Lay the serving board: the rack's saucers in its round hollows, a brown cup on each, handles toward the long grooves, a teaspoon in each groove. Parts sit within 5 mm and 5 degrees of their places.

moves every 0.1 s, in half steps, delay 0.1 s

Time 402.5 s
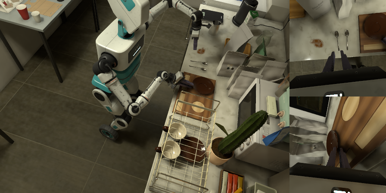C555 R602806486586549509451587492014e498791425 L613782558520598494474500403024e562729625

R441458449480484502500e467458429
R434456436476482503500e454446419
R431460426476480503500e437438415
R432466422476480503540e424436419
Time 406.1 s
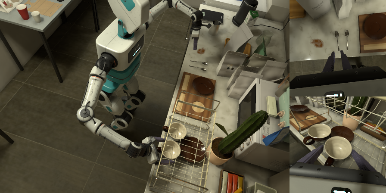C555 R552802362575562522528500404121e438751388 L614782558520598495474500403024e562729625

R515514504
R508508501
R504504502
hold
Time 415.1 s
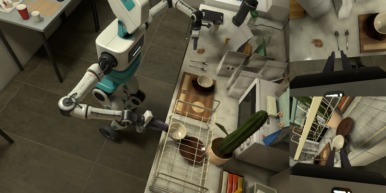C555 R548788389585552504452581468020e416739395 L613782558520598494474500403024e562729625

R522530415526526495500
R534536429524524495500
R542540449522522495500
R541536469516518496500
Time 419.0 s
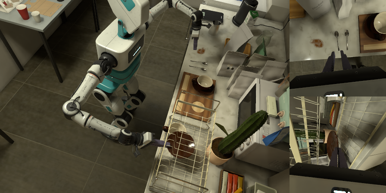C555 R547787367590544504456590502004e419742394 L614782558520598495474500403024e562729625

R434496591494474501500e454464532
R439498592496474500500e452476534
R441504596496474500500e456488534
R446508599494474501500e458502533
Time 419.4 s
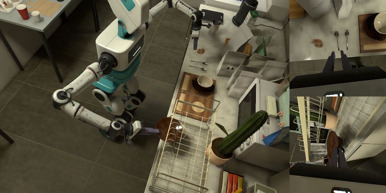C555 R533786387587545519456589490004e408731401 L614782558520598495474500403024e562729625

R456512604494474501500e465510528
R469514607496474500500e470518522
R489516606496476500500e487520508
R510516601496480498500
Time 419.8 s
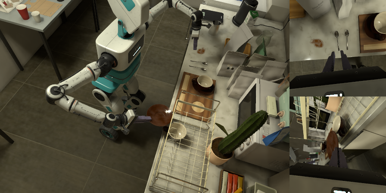C555 R523788409582547533459588477004e399732407 L613782558520598495474500403024e562729625

R534516597498484498500
R551516586498490500500
R556514566
R558508547
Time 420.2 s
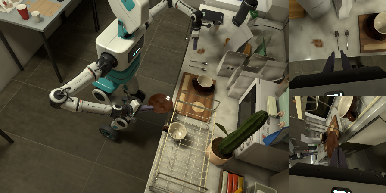C555 R529792430577549540461587470004e406735402 L614782558520598495474500403024e562729625

R557506539502502498500
R556504531502506500500
R557502523502508500500
R557502519502510500500
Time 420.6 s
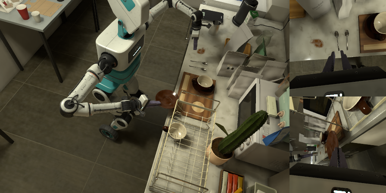C555 R541794439578549539460587470004e418743394 L614782558520598495474500403024e562729625

R561504519502514500500
R573506517502518500500e577578491
R587508516502524500500e595594499
R596508512502530500500
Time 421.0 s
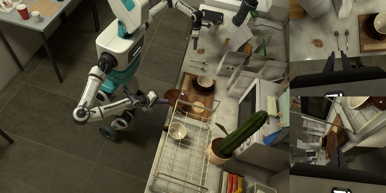C555 R556795443581550531456586475004e433757390 L614782558520598495474500403024e562729625

R604506509502534500500
R602510508502536500500
R595512506502536500500
R583518504502534500500e604552556
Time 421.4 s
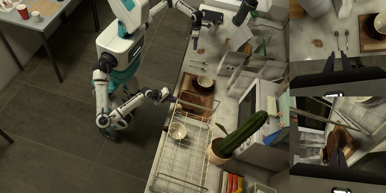C555 R578798446586551510451586488004e460778396 L614782558520598495474500403024e562729625

R569524504502532500500
R547526502500524500500
R526522501500514500500
R510514499
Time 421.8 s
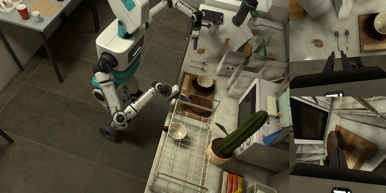C555 R593802447585551491449586501004e479788408 L614782558520598495474500403024e562729625

hold
hold
hold
R496502498502500498500
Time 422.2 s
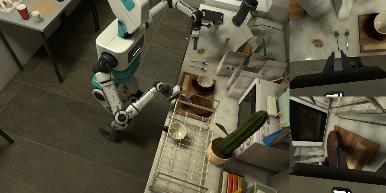C555 R595804447585551489448586503004e480789409 L614782558520598495474500403024e562729625

R494506497503500496500
R494510499
R496514500502500496500
R498516500
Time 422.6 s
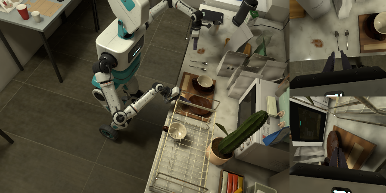C555 R594806446586550490450586504004e478790409 L614782558520598495474500403024e562730625

R500512500
R500506500
R500504500500500500510
hold
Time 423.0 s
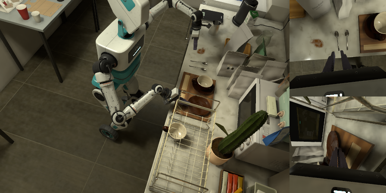C555 R594808446586550490450587504004e476792410 L614782558520598495474500403024e562729625

R500500500
hold
hold
hold
hold
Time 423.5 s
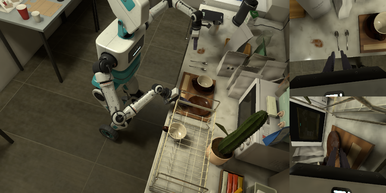C555 R594808446586549490451587504014e476792410 L614782558520598495474500403024e562729625

hold
R478496503 L510522497
R456488505e476492485 L519546494
R454478500494494503500 L525564491
R461474495487488508500 L529574488e514500484
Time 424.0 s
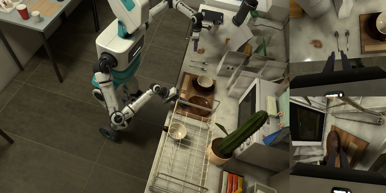C555 R589807447586550490450587505014e473792408 L616787557520598495474500403024e563730624

R460470489481482510500 L529580488e516506484
R456466485477476511500 L525576491500502498500e516510484
R453468482475474511500 L513562494
R455472479475474511500 L508542497
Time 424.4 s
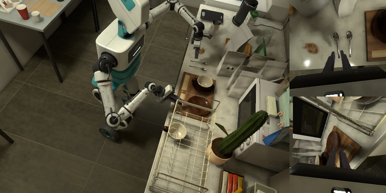C555 R579800445584554494446583486014e468782400 L622804555520598495474500404024e567731621

R457474475475474511500 L504520498
R456476473475474511540 L500506500
R456476473475474509540
R456476471475474509540
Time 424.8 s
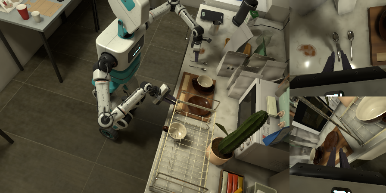C555 R569795439580560499445573460014e459770392 L623810554520598495473500404024e568733620

R458476467475474507540
R459478463475474507540
R461478460474474505540
R464478456472474503540
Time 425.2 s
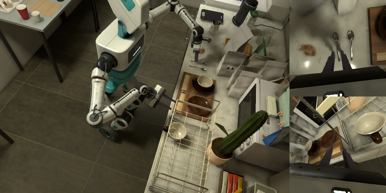C555 R560789432576565503451559436052e447759388 L622810554520598495473500404024e567733620

R469480447470476502540
R473484441470478500540
R476490436468482498540
R481498430468484498540
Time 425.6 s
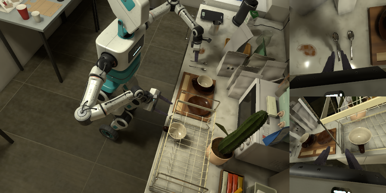C555 R552785421575566502465543417075e434750389 L622810554520598494473500404024e567733620

R491508425466484498527
R499516422464486498500
R513524426464490498500
R526530434468492498500
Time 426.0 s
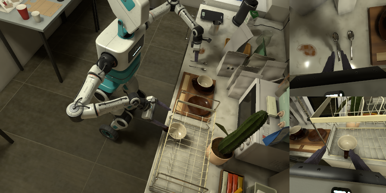C555 R550786404576565494476519405108e426746391 L622810554520598495473500404024e567733620

R529532454476496499500
R525526473484498500500
R515514488
R506504497498500500500
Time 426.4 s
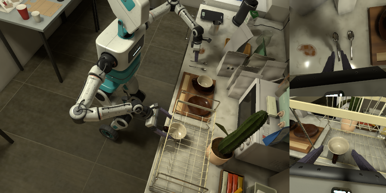C555 R556792394577562485480501402121e430750390 L622810554520598495473500404024e567733620

hold
hold
R516516496 L500516498
R529532492 L500530498
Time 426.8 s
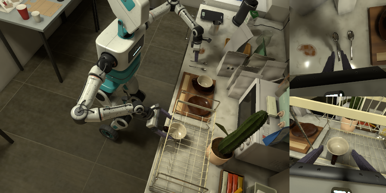C555 R557793393577562485481500402121e430750390 L622810554520598494473500404024e567733620

R535542494e538522495 L500528500
R534538494 L500516502
R530530494 L500508500
R522526495
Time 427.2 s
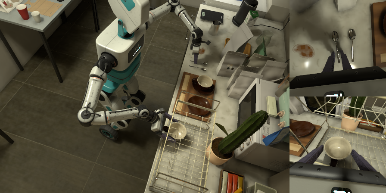C555 R564802392577562485481500402121e438755389 L622815554520598495473500404024e568734619

R516516496
R510508497
hold
hold
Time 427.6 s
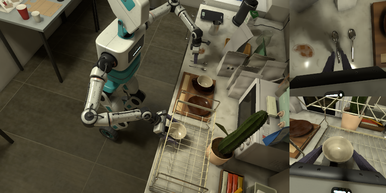C555 R567805391577562485481500402121e441758389 L622815554520598495473500404023e568734619

hold
R502500500500500500460 L500500500500500500476
R502500500500500500460
R502500500500500500460
R500500500500500500460
R500500500500500500490
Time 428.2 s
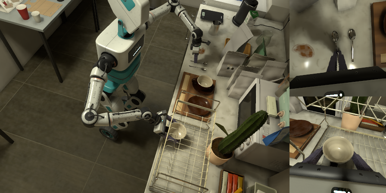C555 R568805391577562485481500402105e442758389 L622815554520598495473500404006e568734619

R500496500500500500490
R496480502500498500490
R491460509500494498500 L500498500
R477450523500486500500 L498484500500502500500
R460450535500478502500 L496470497500508500500
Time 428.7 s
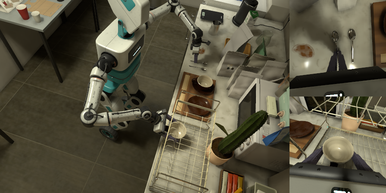C555 R567801392577562486483500402105e440757389 L622815554520598495473500404006e568734619

R443460547500474502500 L489468489500518500500
R431472561500472502500 L484472484500526500500
R430482573500470502500 L479474480500532500500
R435488580500472504500 L477476479500536500500
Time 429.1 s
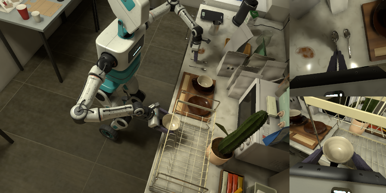C555 R555793402578563501501500400105e428748390 L620809552519598492461500408006e567733620

R452494586500474504500 L475480475500538500500
R475496590500476504500 L473484473500538500500
R499498593500480504500 L470488471500536500500
R522500594500484504500 L470490469500536500500
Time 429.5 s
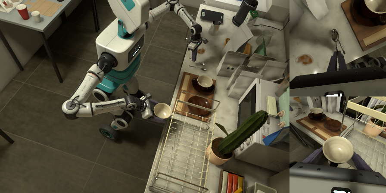C555 R544791420574565516521500402105e421744393 L615804547516598487437501422006e567732621

R543500587e592546475 L470494469500538500500e507486491
R558498580500500502500e612548480 L470494469500538502500e506488487
R572496566500506500500 L472492467500536500500e510494485
R585496550502512498500 L470496465500536500500e510492485
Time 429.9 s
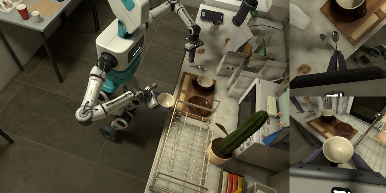C555 R553791440571567520527500404105e440753388 L608802540512598483417501444006e568730619

R595496535502516496500 L470496465500536500500e510492485
R599496520501520494500 L472496465500536500500
R602498510500522496500 L473498463500536500500
R605500501500522496500 L473498461498538500500
